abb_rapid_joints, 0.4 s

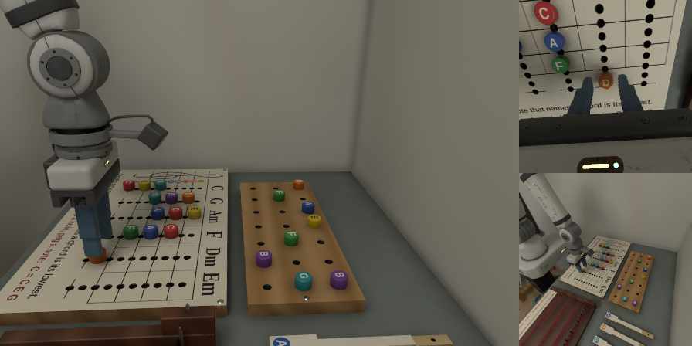R joints -3 19 140 0 21 4, 395 19 34, 0 0 -100, 0 -100 0, 34. Torso joints 430. Camera 571 -434 305, 8 93 -37, 100 -7 2
MoveAbsJ [-3.4,19.1,139.6,-0.2,21.4,3.5], vmax, fine, tool0;
g_MoveTo 33.6;
Set_torso [429.9];

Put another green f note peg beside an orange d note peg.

MoveAbsJ [-4.0,24.2,126.2,-0.1,29.7,4.1], vmax, fine, tool0;
